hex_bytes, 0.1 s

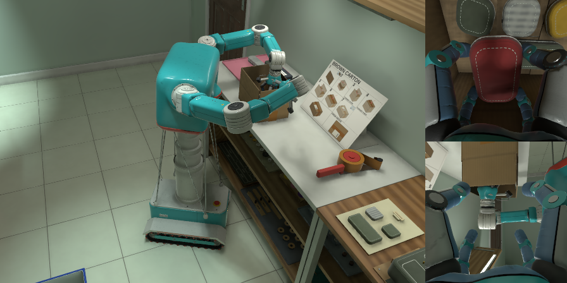R 327 831 1432, -8 58 81, -75 -57 34, 85, tips 0 -49 123, 49 0 123, 0 49 123, -49 0 123. L 335 1016 1706, -1 100 0, -90 0 44, 75, tips 0 46 123, 45 0 123, 0 -43 123, -47 0 123. Base. Camera 1112, 1 61 79, 100 -2 0

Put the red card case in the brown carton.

80080080080080080050B8008008008008008008008008008008008007FA7F8886800800800856800800800800800800800800800800800800800800800
